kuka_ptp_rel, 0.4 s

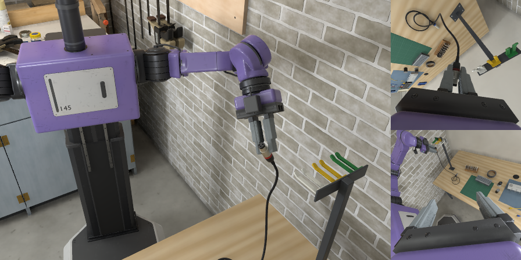R joints 125 60 112 95 93 108 -33, 426 -185 608, 36 66 -66, 84 -54 -8, 94. L joints 105 70 103 96 52 95 134, 602 387 413, 66 -1 -76, 53 72 45, 17. Torso joints 785. Base. Camera 1177 59 929, -78 22 -59, 27 96 1

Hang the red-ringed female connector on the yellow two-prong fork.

L: PTP_REL {A1 -0.70, A2 2.11, A3 3.61, A4 -6.08, A5 6.39, A6 -3.47, A7 8.16}
L: GRIP(0.2)
